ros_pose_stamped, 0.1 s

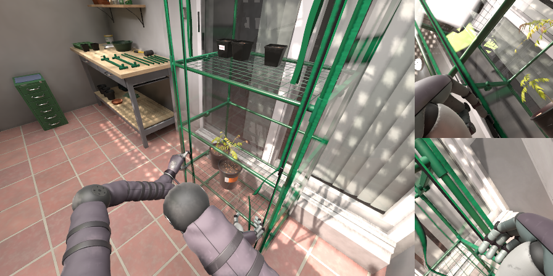R 485 -170 595, 91 -24 -34, -25 -97 0, 64, tips 15 3 140, 21 82 140, 4 81 140, -12 82 136, -27 85 120. L 835 126 611, 80 -37 -47, -43 20 -88, 41, tips 15 -2 140, 15 -81 141, 7 -35 79, -9 -33 70, -22 -32 63. Camera 60 2 1355, 80 1 -60, 1 -100 0
right_pose: {position: {x: 0.4852, y: -0.1701, z: 0.5950}, orientation: {x: 0.811, y: -0.105, z: 0.571, w: 0.071}}
right_gripper: {position: 0.0637}
right_thumb: {thumb_x: 0.0153, thumb_y: 0.0026, thumb_z: 0.1396}
right_index: {index_x: 0.0207, index_y: 0.0817, index_z: 0.1402}
right_middle: {middle_x: 0.0039, middle_y: 0.0810, middle_z: 0.1404}
right_ring: {ring_x: -0.0125, ring_y: 0.0822, ring_z: 0.1361}
right_little: {little_x: -0.0275, little_y: 0.0845, little_z: 0.1205}
left_pose: {position: {x: 0.8348, y: 0.1260, z: 0.6106}, orientation: {x: -0.462, y: 0.723, z: -0.432, w: 0.277}}
left_gripper: {position: 0.0408}
left_thumb: {thumb_x: 0.0151, thumb_y: -0.0024, thumb_z: 0.1399}
left_index: {index_x: 0.0152, index_y: -0.0808, index_z: 0.1409}
left_middle: {middle_x: 0.0066, middle_y: -0.0354, middle_z: 0.0795}
left_ring: {ring_x: -0.0088, ring_y: -0.0325, ring_z: 0.0703}
left_little: {little_x: -0.0224, little_y: -0.0320, little_z: 0.0626}

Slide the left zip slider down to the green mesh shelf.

right_pose: {position: {x: 0.4854, y: -0.1700, z: 0.5951}, orientation: {x: 0.811, y: -0.105, z: 0.570, w: 0.071}}
right_gripper: {position: 0.0642}
right_thumb: {thumb_x: 0.0153, thumb_y: 0.0021, thumb_z: 0.1392}
right_index: {index_x: 0.0207, index_y: 0.0817, index_z: 0.1401}
right_middle: {middle_x: 0.0039, middle_y: 0.0808, middle_z: 0.1404}
right_ring: {ring_x: -0.0125, ring_y: 0.0825, ring_z: 0.1362}
right_little: {little_x: -0.0274, little_y: 0.0848, little_z: 0.1206}
left_pose: {position: {x: 0.8342, y: 0.1258, z: 0.5648}, orientation: {x: -0.465, y: 0.731, z: -0.420, w: 0.271}}
left_gripper: {position: 0.0393}
left_thumb: {thumb_x: 0.0151, thumb_y: -0.0022, thumb_z: 0.1399}
left_index: {index_x: 0.0157, index_y: -0.0777, index_z: 0.1405}
left_middle: {middle_x: 0.0066, middle_y: -0.0354, middle_z: 0.0796}
left_ring: {ring_x: -0.0088, ring_y: -0.0325, ring_z: 0.0704}
left_little: {little_x: -0.0224, little_y: -0.0320, little_z: 0.0627}
